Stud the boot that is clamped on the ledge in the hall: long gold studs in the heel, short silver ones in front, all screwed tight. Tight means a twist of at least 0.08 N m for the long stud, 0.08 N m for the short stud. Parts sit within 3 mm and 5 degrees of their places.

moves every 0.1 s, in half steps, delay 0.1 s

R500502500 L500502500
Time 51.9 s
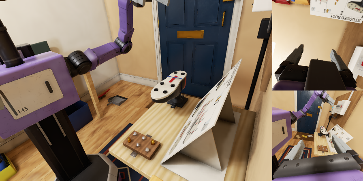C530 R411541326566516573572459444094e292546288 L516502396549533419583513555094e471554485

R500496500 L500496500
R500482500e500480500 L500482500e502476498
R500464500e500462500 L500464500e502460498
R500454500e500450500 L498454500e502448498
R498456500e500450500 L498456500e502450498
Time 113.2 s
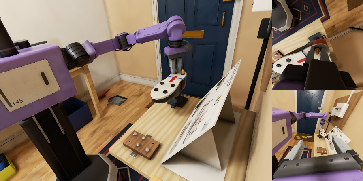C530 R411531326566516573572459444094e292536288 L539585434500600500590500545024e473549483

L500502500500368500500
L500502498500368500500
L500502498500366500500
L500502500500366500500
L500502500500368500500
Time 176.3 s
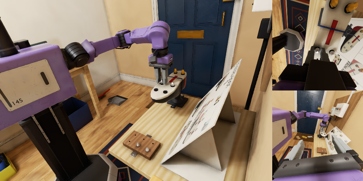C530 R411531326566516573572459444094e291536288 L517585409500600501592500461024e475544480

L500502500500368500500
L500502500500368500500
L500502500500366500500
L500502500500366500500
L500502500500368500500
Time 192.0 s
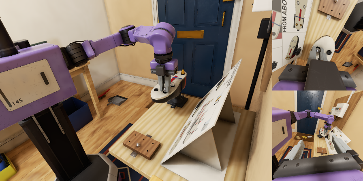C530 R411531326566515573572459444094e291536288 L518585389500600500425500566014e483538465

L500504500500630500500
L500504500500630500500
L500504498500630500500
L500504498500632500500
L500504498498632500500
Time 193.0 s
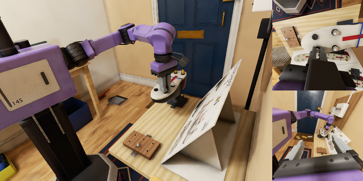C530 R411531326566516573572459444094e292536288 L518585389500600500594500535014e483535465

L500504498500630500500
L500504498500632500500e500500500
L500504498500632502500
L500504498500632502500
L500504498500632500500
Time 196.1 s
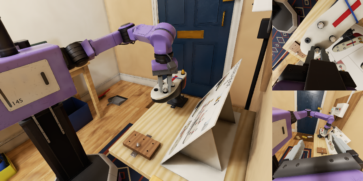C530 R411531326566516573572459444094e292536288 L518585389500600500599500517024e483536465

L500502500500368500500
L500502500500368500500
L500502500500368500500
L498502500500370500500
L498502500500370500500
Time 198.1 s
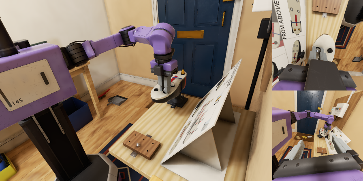C530 R411531326566516573572459444094e291536288 L518585389500600499428500570014e483538465

L502502500500602500500
L502502500500622500500
L502502500500630498500
L502502500500632498500
L502502498500634498500
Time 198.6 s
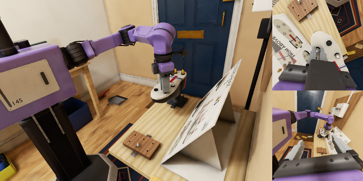C530 R411531326566515573572459444094e291536288 L518585389500600500504500600014e483537465

L502502498500634500500
L502502498500634500500
L502502498500632500500
L500502498498632500500
L500502498498632500500
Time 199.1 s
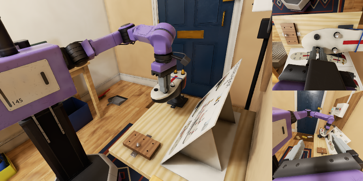C530 R411531326566516573572459444094e292536288 L518585389499600500588500547014e483535465

L500502498498634500500e500500500
L500502498500634500500
L500502498500634500500
L500502498500632500500
L500502498500632500500
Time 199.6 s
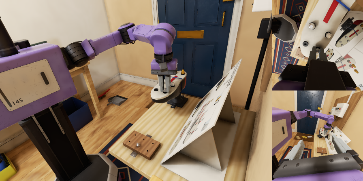C530 R411531326566516573572459444094e292536288 L518585389500600501585501447014e483535465

L498502498500632500500
L498502498500632500500
L498502498500620500500
L498502498500598500500
L498502498500566500510
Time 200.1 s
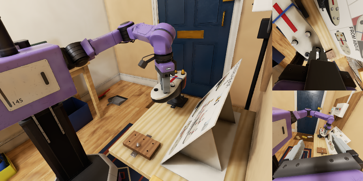C530 R411531326566516573572459444094e291536288 L518585389500600500502500400014e482533465

L498502498500534502500
hold
hold
L500502502500484500500
L500502502500460500500
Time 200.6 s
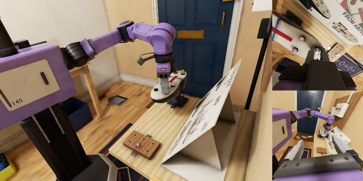C530 R411531326566516573572459444094e291536288 L518585389500600500480500402024e482533465

L500502500500428500500
L500502500500398500500
L500502500500378500500e502510500
L500502500500370500500
L500504500500368500500
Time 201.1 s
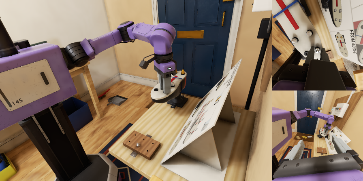C530 R411531326566516573572459444094e291536288 L518585389500600500547500412024e483534465

L500502500500368500500
L500502500500368500500
L498502500500370500500
L500502500500370500500
L500502500500368500500
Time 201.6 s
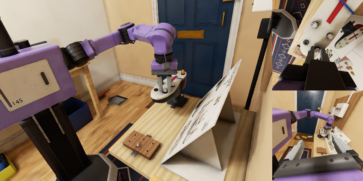C530 R411531326566516573572459444094e292536288 L518585389499600500600501496024e483535465

L500502500500368500500
L500502500500368500500
L500502500500368500500
L500502500500368500500
L500502500500368500500e502510500
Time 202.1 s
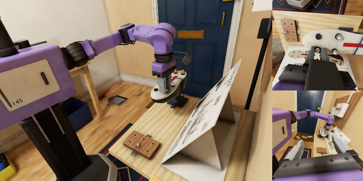C530 R411531326566516573572459444094e292536288 L518585389500600500554501584024e483536465

L500502500500370500500
L498504500500370500500
L500502500500368500500
L500502500500380500500
L500502500500402500500
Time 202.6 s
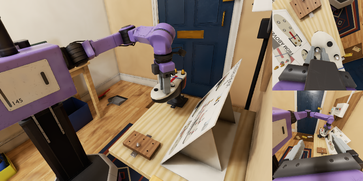C530 R411531326566516573572459444094e291536288 L518585389500600499455501589024e483538465

L500502500500434500500
hold
L500502500
L500502500500498500500
L500502500500500500486
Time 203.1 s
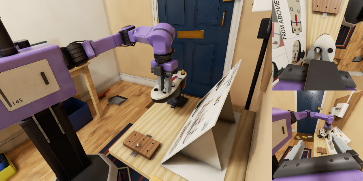C530 R411531326566516573572459444094e291536288 L518585389501600499425501566024e483538465

hold
hold
L500502498500500500500
hold
L500502498500500500496
L500502498500500500505
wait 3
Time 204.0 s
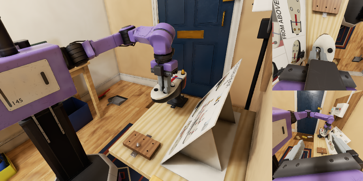C530 R411531326566516573572459444094e292536288 L518585389500600500425500566014e483538465

hold
L500502500500526500500
L500502498500556500500
L500502498500592500500
L500502498500614500500
L500502498500628500500
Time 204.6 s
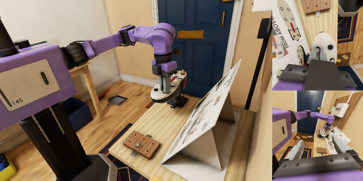C530 R411531326566516573572459444094e291536288 L518585389500600500465500593014e483537465

L500502498500630500500
L500502498500632500500
L500502498498632500500e500500500
L500502498498632500500
L500502498498632500500
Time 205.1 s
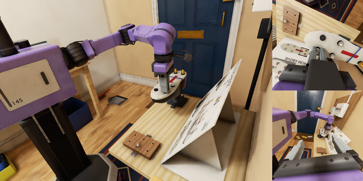C530 R411531326566516573572459444094e291536288 L518585389500600500562500578014e483537465

L500502498500632500500
L500502498500632500500
L500502498500632500500
L500502498500632500500
L500502498500632500500
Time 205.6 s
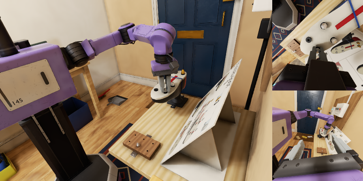C530 R411531326566516573572459444094e291536288 L518585389500600500599500486014e483535465

L500502498500632500500
L500502498500632500500
L500502498500630500500
L500502498500630500500e500500500
L500502498500628500500
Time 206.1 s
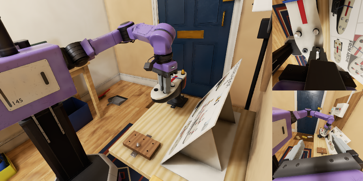C530 R411531326566516573572459444094e291536288 L518585389500600501538500408014e483533465

L500502498500610502500
L500502498500584500510
L500502498500548500500
L500504500500522500500
hold
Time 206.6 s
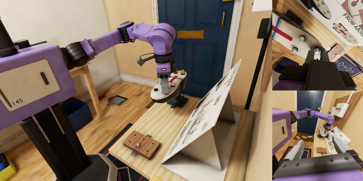C530 R411531326566515573572459444094e291536288 L518585389500600500480501402024e483533465

L500502502500492500500
L500502500500452500500
L498502500500408500500
L498502500500378500500
L500502500500370500500
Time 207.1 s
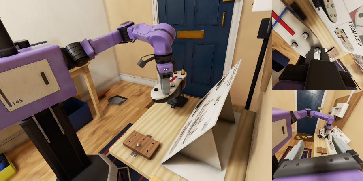C530 R411531326566516573572459444094e291536288 L518585389500600501526501403024e483534465

L500502500500368500500
L500502500500368500500
L500502500500368500500
L500502500498368500500
L500502500500368500500
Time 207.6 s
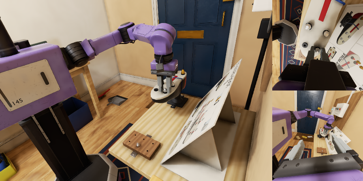C530 R411531326566516573572459444094e291536288 L518585389499600500596501473024e483535465

L500502500500368500500
L500502500500366500500
L500502500500366498500e500512504
L500502500500368500500
L500502500500368500500
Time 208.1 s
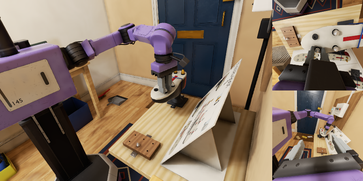C530 R411531326566516573572459444094e291536288 L518585389500600500571500570024e483537465

L500502500500368500500
L498502500500368500500
L498504500500368500500
L500502500500368500500
L502502500500366500500
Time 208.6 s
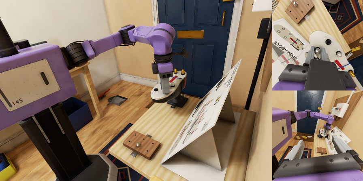C530 R411531326566516573572459444094e291536288 L518585389500600499475501597024e483538465

L500502500500366500500
L500502500500368500500
L500502500500368500500
L500502500500368500500
L500502500500370500500
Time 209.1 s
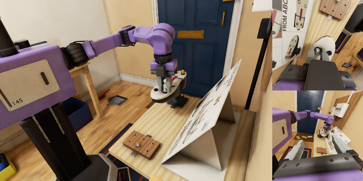C530 R411531326566516573572459444094e291536288 L518585389501600500404501527024e483538465

L500502500500390500500
L500502500500416502500
L500502500500452502500
L500502500500478500500
hold
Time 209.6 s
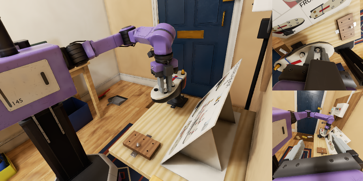C530 R411531326566516573572459444094e291536288 L518585389500600500405500468024e483539465

L498502500500500500486
hold
hold
hold
L500502500500504500496
L500502500500526500505e502506498
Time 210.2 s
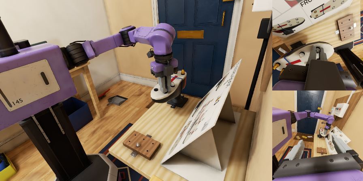C530 R411531326566516573572459444094e291536288 L518585389500600500405500468014e483539465

L500502500500554500500
L500502500500586500500
L500502500500610500500
L500502500500624500500
L500502500500628500500
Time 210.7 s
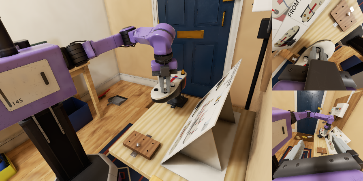C530 R411531326566516573572459444094e291536288 L518585389500600500403500525014e483539465

L500502500500628500500
L500502500500628500500
L500502500500628500500
L500502500498630500500
L500502498498630500500
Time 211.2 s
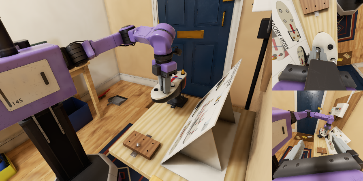C530 R411531326566516573572459444094e291536288 L518585389500600500470500595014e483537465

L500504498500630500500
L500504498500628500500
L500504498500628500500
L500504498498628500500
L500504498498630500500e500500500
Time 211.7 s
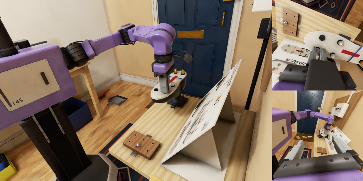C530 R411531326566516573572459444094e292536288 L518585389500600500565500576014e483536465

L500504498500630500500
L500504498500630500500
L500504498500628500500
L500504498500628500500
L500504498500628500500
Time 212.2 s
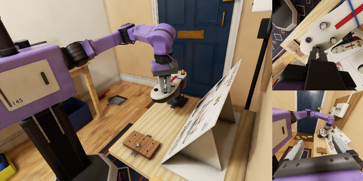C530 R411531326566516573572459444094e292536288 L518585389500600500599500484014e483535465

L500504498500630502500
L500504498500630502500
L500504498500626500500
L500504498500616500500
L500504498500602500500e500500500
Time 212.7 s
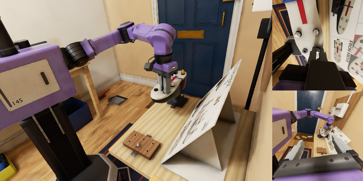C530 R411531326566516573572459444094e291536288 L518585389500600500540500408014e483533465

L500504498500578500500
L500504498500558500500
L500502498500534500500
hold
hold
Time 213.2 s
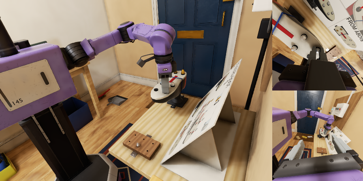C530 R411531326566516573572459444094e291536288 L518585389500600500491500400014e483533465

hold
L500502498500500500512
hold
hold
hold
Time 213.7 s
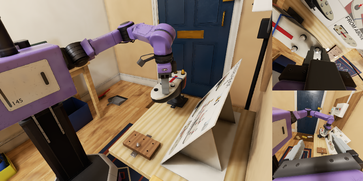C530 R411531326566516573572459444094e291536288 L518585389500600500490500400026e483533465

L498498502
L498476498498498498500
L493452491495496490500
L470446458484490475500
L444458426471482460500
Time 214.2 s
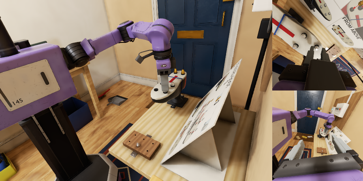C530 R411531326566516573572459444094e292536288 L517579386507600497493498400026e482532466

L422474402458478455500
L413488393451476460500
L407506391452474478500
L405526396462474497500
L410556409480474520500e524488426
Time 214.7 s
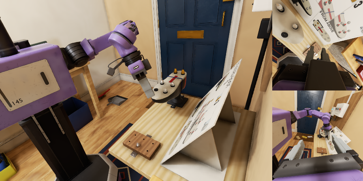C530 R411531326566516573572459444094e292536288 L498576363534589471508467406026e483531463

L420586426499474534500
L436616451520474545500
L454632474534474547500
L471634494540478545500
L484624503535482535500
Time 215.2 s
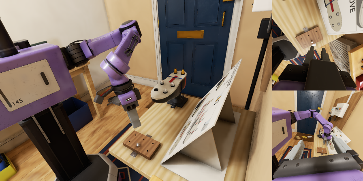C530 R411531326566516573572459444094e292536288 L485600352509599489535487407026e488532440

L492596505524490522500
L496566504
L498534502
hold
hold
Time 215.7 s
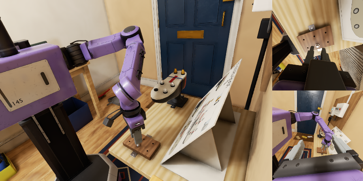C530 R411531326566516573572459444094e292536288 L483614353500600500540500408026e489536433

hold
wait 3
L500518500
L500536500
L500546502
L500544502500502500500
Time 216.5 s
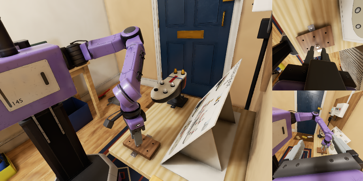C530 R411531326566516573572459444094e292536288 L483618353500600500540500408026e490538432

L500532500
L500520500
L500510500
hold
hold
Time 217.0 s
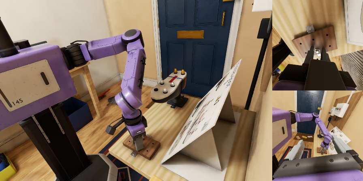C530 R411531326566516573572459444094e292536288 L484623353500600500539500408026e490540432

L500502500500500500483
hold
hold
hold
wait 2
L500478500
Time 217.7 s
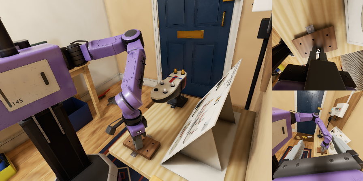C530 R411531326566516573572459444094e292536288 L484623353500600500539500408014e490540432

L500452500498494498500
L502422498492464495500e499476532
L502410496483432491500
L506412496475404490500
L506422496467390493500
